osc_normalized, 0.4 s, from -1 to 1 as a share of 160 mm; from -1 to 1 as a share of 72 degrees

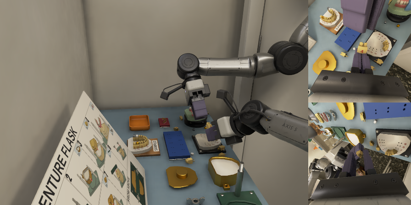R 504 -25 133, -33 59 -73, 13 -74 -66, 21. L 464 16 86, 68 -41 -61, -66 -70 -27, 1. Base. Camera 474 751 501, 21 -90 -39, -97 -22 -1

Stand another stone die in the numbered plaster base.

[-0.070, 0.091, -0.106, 0.075, -0.096, 0.156, 0.55, -0.051, 0.050, -0.059, -0.068, 0.174, -0.164, 1.00, 0.000, 0.000, 0.000]
